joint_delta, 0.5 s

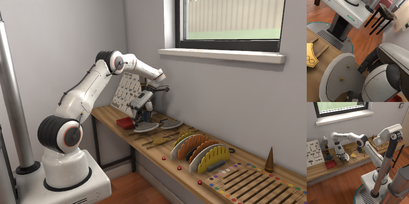R joints -26 47 66 -122 -125 66, 541 270 59, 1 0 -100, -100 -3 -1, 31, tips 22 31 176, 21 104 178, 9 63 89, -14 60 80, -31 59 72. Torso joints 369. Base. Camera -50 -785 555, 51 81 -29, 84 -55 -4

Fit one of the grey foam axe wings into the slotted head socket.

R504486522512513495485t502534490i505465490m500501499r499502499l501499500 B500500500
